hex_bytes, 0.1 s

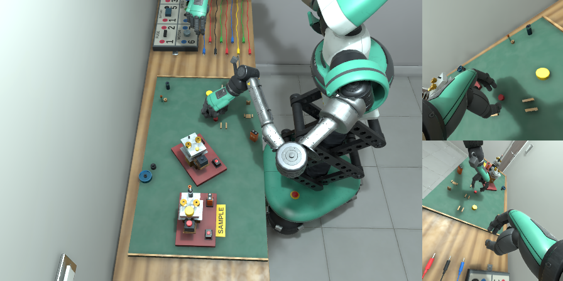R -40 964 1197, 0 100 0, -25 0 -97, 19, tips 15 30 124, 24 64 125, 6 64 125, -10 40 66, -22 39 59. L 13 1101 886, 0 100 -1, 97 0 23, 37, tips 15 -21 124, 24 -73 126, 6 -73 125, -10 -40 66, -22 -39 59. Base. Camera 1157, 0 82 57, 100 0 0

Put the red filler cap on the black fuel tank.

800800800800800800CD98008008008008008008008008008008008008008008008067FF83A8008008009BC800800800800800800800800800800800800800800800800800800
